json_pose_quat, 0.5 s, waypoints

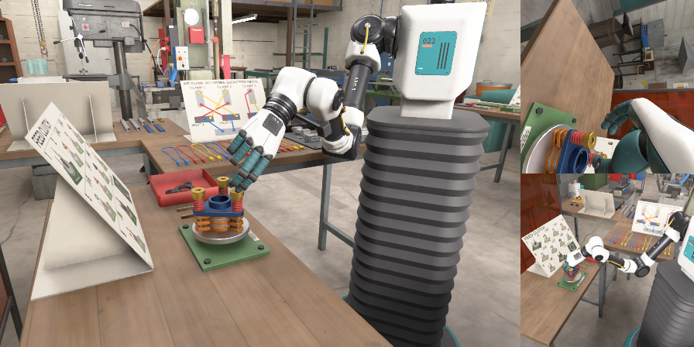R 590 -327 151, 23 -57 -79, 93 38 0, 39, tips 15 19 124, 23 74 125, 6 74 125, -10 40 66, -21 39 60. Base. Camera 1135 -44 373, -87 -38 -33, -40 92 1
{"arm": {"position": [0.590, -0.327, 0.151], "rotation": [0.270, 0.527, 0.785, -0.182], "gripper": 0.039, "thumb": [0.015, 0.019, 0.124], "index": [0.023, 0.074, 0.125], "middle": [0.006, 0.074, 0.125], "ring": [-0.010, 0.040, 0.066], "little": [-0.021, 0.039, 0.060]}, "base": [0.000, 0.000, 0.000]}

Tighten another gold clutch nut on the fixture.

{"arm": {"position": [0.590, -0.328, 0.149], "rotation": [0.285, 0.451, 0.831, -0.156], "gripper": 0.040, "thumb": [0.014, 0.019, 0.124], "little": [-0.021, 0.039, 0.059]}}
